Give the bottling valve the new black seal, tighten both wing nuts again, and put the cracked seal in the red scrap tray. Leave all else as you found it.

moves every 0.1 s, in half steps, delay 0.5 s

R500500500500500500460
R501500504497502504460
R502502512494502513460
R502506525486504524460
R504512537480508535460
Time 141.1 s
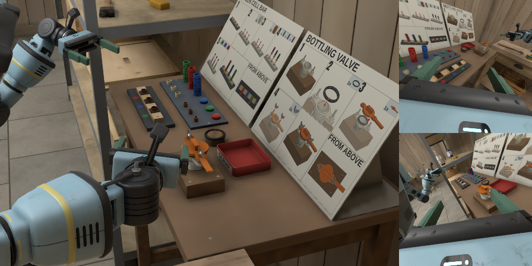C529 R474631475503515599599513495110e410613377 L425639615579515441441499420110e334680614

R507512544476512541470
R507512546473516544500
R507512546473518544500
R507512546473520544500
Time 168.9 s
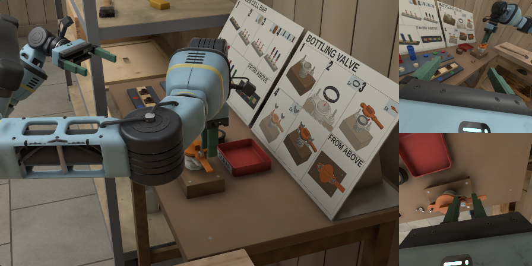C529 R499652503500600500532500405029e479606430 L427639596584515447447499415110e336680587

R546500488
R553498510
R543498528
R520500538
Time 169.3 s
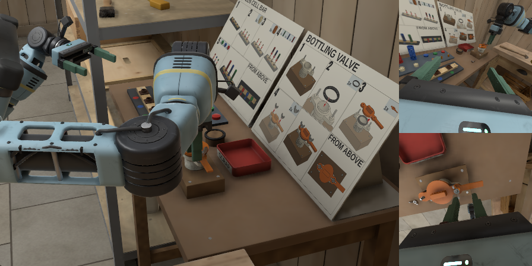C529 R492651499501600500533500405030e478607423 L427639596584515447447499415110e335680587

R493500537
R474498531
R467500517
R469500503500500500494
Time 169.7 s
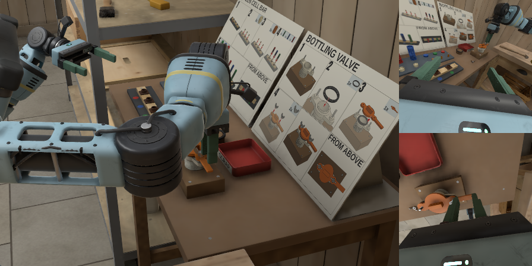C529 R502651497500600500532500405030e478607423 L427639596584515448447499415110e336680587

R478504499
R487508501
R495512503
R500514502
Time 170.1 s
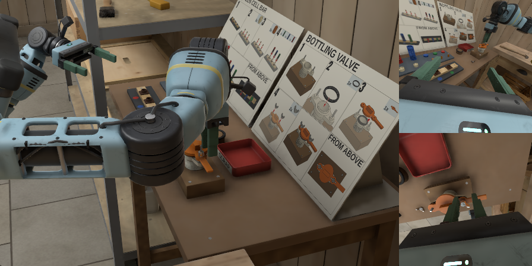C529 R500651503500600500532500405029e479606430 L427639596584515447447499415110e336680587

hold
hold
R498500500500500500477
hold
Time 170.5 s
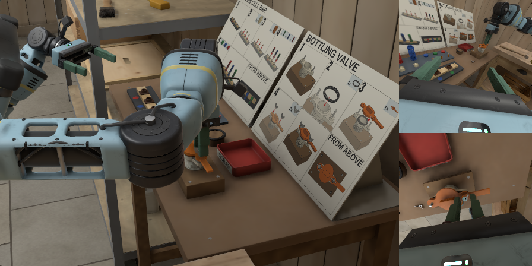C529 R496652504500600500532500405023e479607429 L427639596584515447447499415110e336680587

hold
hold
hold
hold
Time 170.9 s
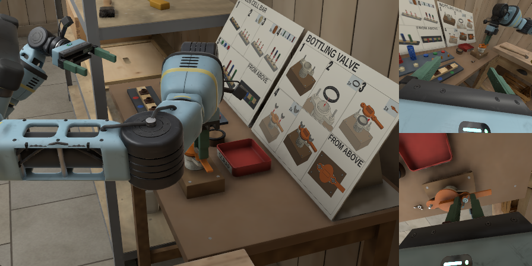C529 R496654504500600500532500405023e479608429 L427639596584515447447499415110e336680587

R502500500500478500500
R502500500500452500500
R502500500500430500500e500492500
R502500500500412502500
R502500500500404502500
R502500500500404502500
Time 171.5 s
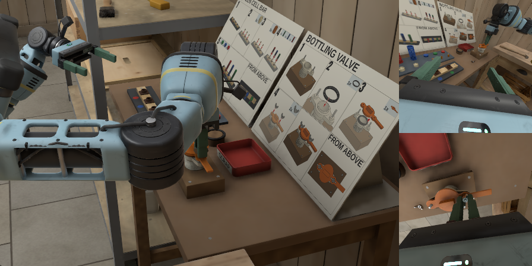C529 R496654504500600500532500405012e479608429 L427639596584515448447499415110e336680587

R502500500501404502500
R500500500501402502500
R500500500500402502500
R500500500500404502500
